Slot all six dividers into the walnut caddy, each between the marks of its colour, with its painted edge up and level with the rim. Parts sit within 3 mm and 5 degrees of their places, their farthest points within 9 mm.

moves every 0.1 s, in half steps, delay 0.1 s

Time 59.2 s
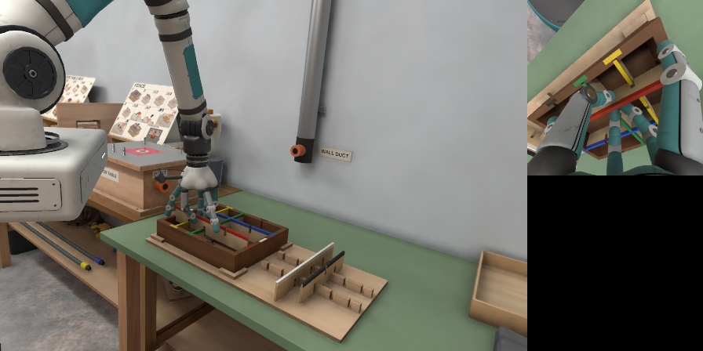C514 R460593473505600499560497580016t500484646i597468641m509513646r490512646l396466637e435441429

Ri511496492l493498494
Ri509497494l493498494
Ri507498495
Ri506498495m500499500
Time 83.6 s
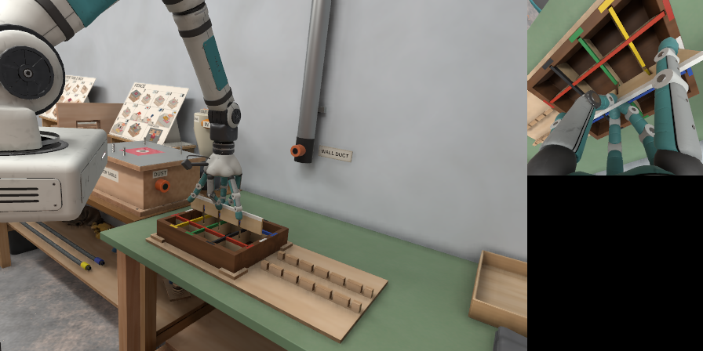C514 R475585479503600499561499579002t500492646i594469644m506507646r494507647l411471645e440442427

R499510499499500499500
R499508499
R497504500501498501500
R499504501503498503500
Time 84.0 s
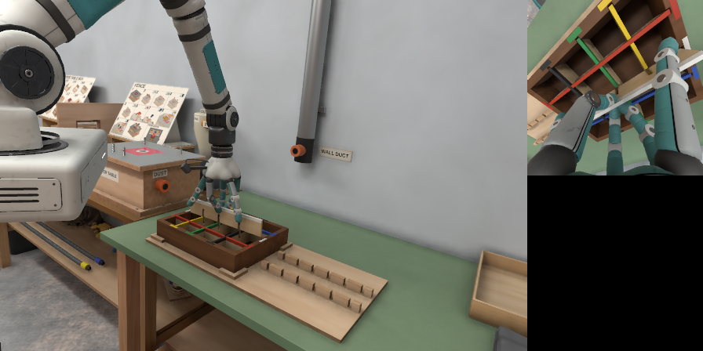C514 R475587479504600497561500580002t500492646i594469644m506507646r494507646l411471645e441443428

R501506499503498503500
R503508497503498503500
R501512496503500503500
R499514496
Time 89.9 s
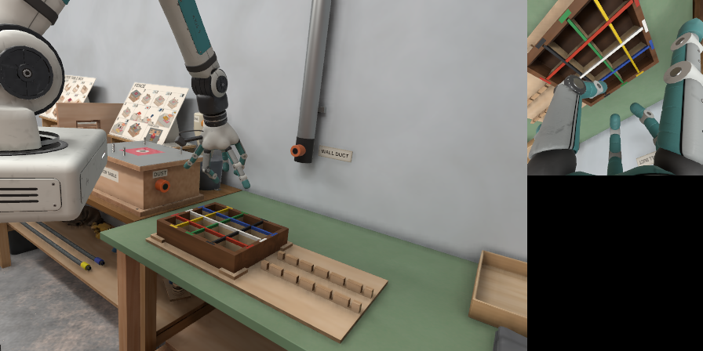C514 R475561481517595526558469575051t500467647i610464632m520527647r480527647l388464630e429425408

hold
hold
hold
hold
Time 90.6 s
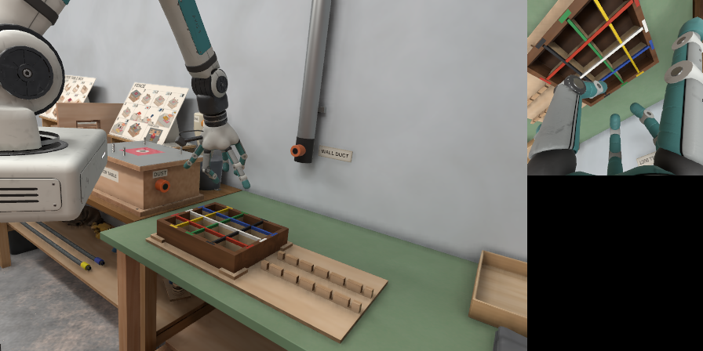C514 R475562481517595526558469575051t500467647i611464631m520527647r480527647l388464630e429425408

done
